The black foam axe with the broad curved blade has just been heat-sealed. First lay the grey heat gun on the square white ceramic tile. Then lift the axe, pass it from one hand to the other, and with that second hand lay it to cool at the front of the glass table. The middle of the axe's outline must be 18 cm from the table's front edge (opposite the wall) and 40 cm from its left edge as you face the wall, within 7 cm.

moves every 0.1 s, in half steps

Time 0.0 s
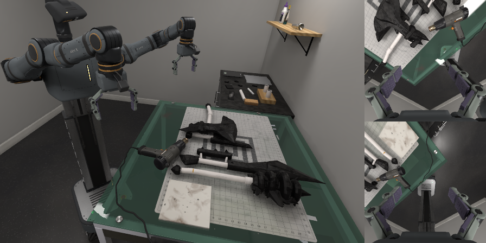C533 R452584389500600500419500442106e383547429 L508584502500600500419500442106e468555567

R492500502 L496498502
L496500502
L498506500
L502520496
L506536492502502498500
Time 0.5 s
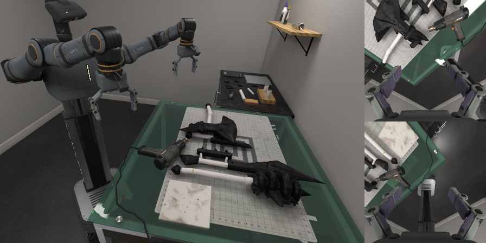C533 R452584389500600500419500442106e383547429 L509586501500600500419500442106e469556567

L510554488504502496500
L510568482504502496500
L509584474502502496500
L509598468502504494500
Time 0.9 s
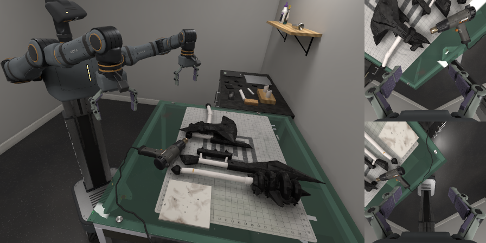C533 R452584389500600500419500442106e383547429 L511598498501600502418502443106e473565565

L507610462502504492500e523596477
L501618454500504490500e519608471
L491626446496504490500e513624466
Re502506498 L482630438494502490500e503634462
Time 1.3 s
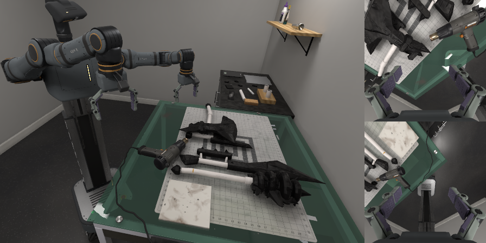C533 R452584389500600500419500442106e383547429 L512616491506600502417506445106e477582561

L472630433492502488500e491644458
L462626425488500488500
L450618421484496486500
L440610418480492487500
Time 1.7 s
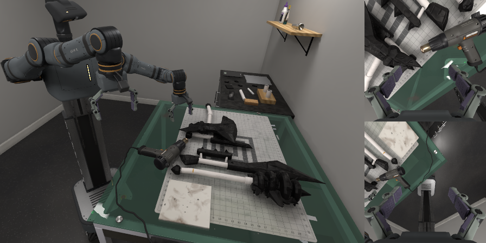C533 R452584389500600500419500442106e383546429 L506641476513599495418508444106e474606553

L432598418478490487500
L426584420476486489500
L424568424476482491500
L424554430474478491500
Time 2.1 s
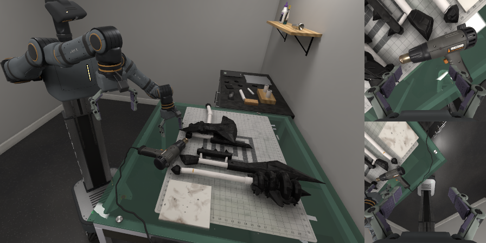C533 R452584389500600500419500442106e383546429 L495656463520597484424505436106e461629545

L424540438474474493500
L429528448476470493500
L433518458478468495500
L441510469480468497500
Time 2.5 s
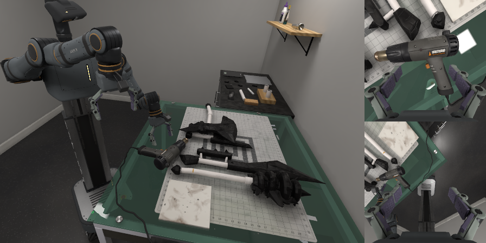C533 R452584389500600500419500442106e383547429 L484661454527593475434499425106e440645535

L447502477482468498500
L454498487484468498500
L460496493488468500500
L466494499490472500500
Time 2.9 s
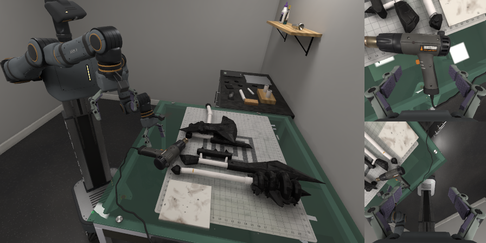C533 R452584389500600500419500442106e383547429 L476661451533590472452490413106e422651528

R494498502 L472494503492476500500
L478494505494480500500
L484494506496482500500
L488496504498488502500
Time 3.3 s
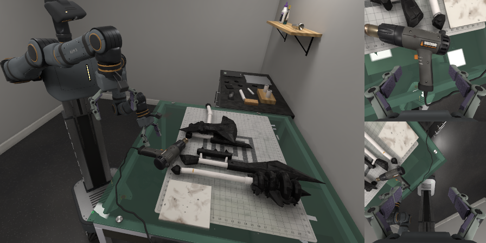C533 R452584389500600500419500442106e383547429 L472661452536589473463487408106e411652523

hold
L496498502500498500500
hold
hold
hold
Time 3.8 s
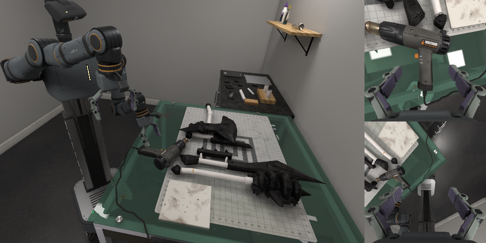C533 R452584389500600500419500442106e383547429 L472661452536589473464487408106e409652523

hold
hold
L496496500
L494496500
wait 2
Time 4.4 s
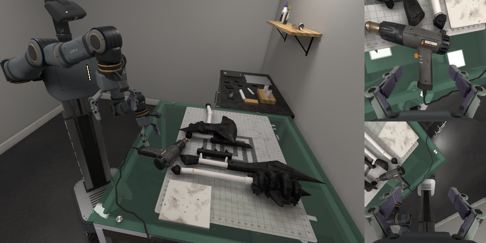C533 R452584389500600500419500442106e383547429 L471660452536589473464487408106e408652522

hold
hold
L498508500500500500476
L496520498
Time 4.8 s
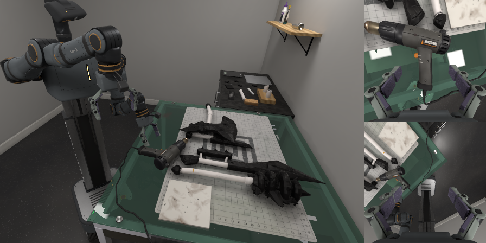C533 R452584389500600500419500442106e383547429 L471661452536589473464487408106e407652522

L496540496
L494556494
L494564494
L494562494
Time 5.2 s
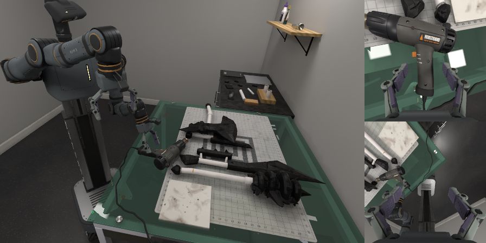C533 R452584389500600500419500442106e383547429 L471671451536590473464487408082e404652524

L494554496
L494546496
L496534496
L496522498
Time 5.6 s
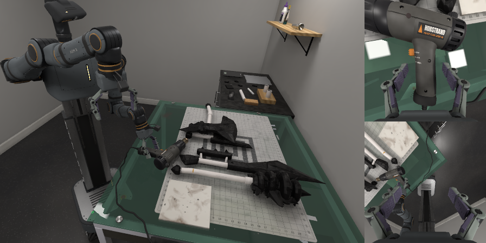C533 R452584389500600500419500442106e383547429 L470679450536589473464487408082e401651526

L498510498
hold
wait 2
L498498502500500500460
L496498502500500500460
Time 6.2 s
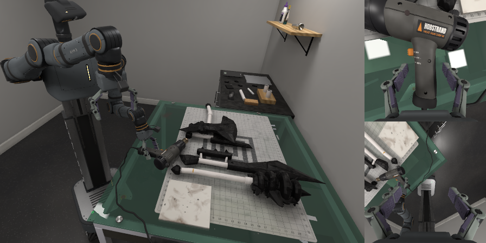C533 R452584389500600500419500442106e383547429 L470680450536589473464487408082e401651526

L496498502500500500460
hold
L498498500500500500460
L498498500500500500460
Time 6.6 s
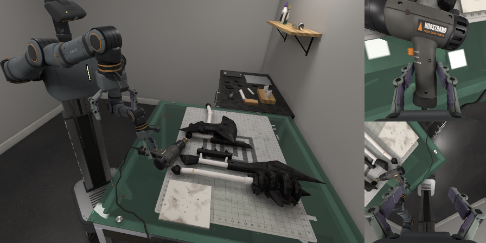C533 R452584389500600500419500442106e383547429 L470680450536589473464487408047e401651527

L498498500500500500460
L498498500500500500490
L498496500500500500490
L498490502500500500490
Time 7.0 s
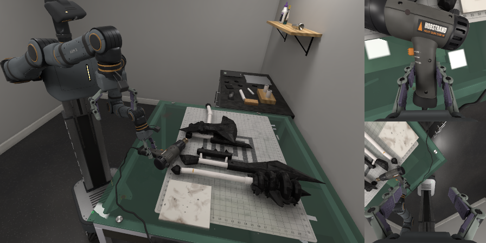C533 R452584389500600500419500442106e383547429 L470680450536589473464487408043e401651526

L498482504
L498466508
L498448510498500496500
L496430512
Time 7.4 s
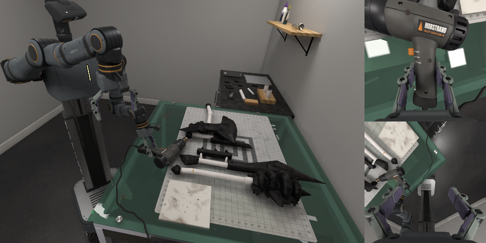C533 R452584389500600500419500442106e383547429 L470676451534590473465486408043e403651527

L494414512
L496404510
L498402504
L500418502
